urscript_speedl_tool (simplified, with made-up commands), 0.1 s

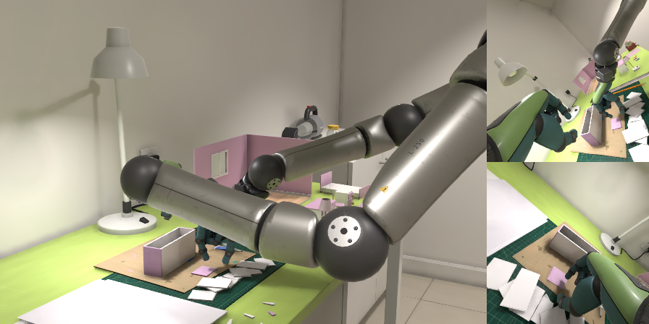R -58 465 1246, -3 100 -2, -91 -2 42, 18, tips 15 23 124, 16 70 125, 6 44 73, -9 40 66, -21 39 59. L -136 308 1093, -6 81 59, -8 58 -81, 11, tips 15 -29 124, 15 -65 125, 6 -44 74, -10 -40 66, -21 -39 60. Camera 506, 0 20 98, 100 0 0

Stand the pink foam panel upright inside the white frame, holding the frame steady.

right: speedl(in_tool([-0.004, 0.029, 0.000, -0.01, 0.02, 0.04]), a=5)
right: rq_move(198)
right: set_thumb([0.000, 0.000, 0.000])
right: set_index([0.000, 0.000, 0.000])
right: set_middle([0.000, 0.000, 0.000])
right: set_ring([-0.012, -0.001, -0.003])
right: set_little([0.000, 0.000, 0.000])
left: speedl(in_tool([0.000, 0.000, 0.000, 0.00, 0.00, 0.00]), a=5)
left: rq_move(227)
left: set_thumb([0.000, 0.000, 0.000])
left: set_index([0.000, 0.000, 0.000])
left: set_middle([0.000, 0.000, 0.000])
left: set_ring([0.000, 0.000, 0.000])
left: set_little([0.000, 0.000, 0.000])
